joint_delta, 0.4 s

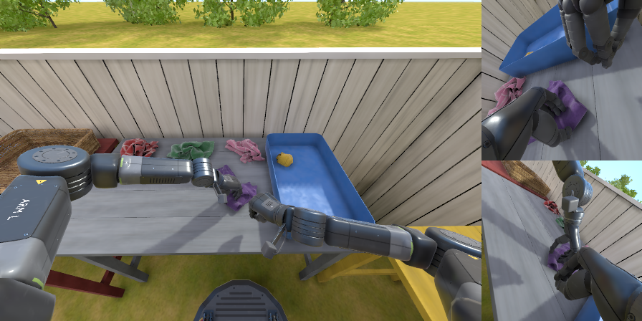R joints 45 47 -75 135 16 -60 50, 350 -47 861, 19 16 -97, 75 62 24, 0, tips 14 40 123, 22 49 125, 5 49 124, -13 51 122, -28 53 109. L joints 85 31 -111 99 68 -37 21, 449 40 804, -6 9 -99, -53 84 10, 31, tips 15 -23 124, 21 -70 125, 4 -70 125, -13 -70 121, -28 -73 109. Torso joints 294. Base. Head 0 43. Camera 94 0 1387, 70 0 -71, 0 -100 0

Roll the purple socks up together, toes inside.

Rt500503499i500501500m500500500r500499500l500500500 L504493502498500484514502t500500500i500498500m500499500r500500500l500500500 B500500500
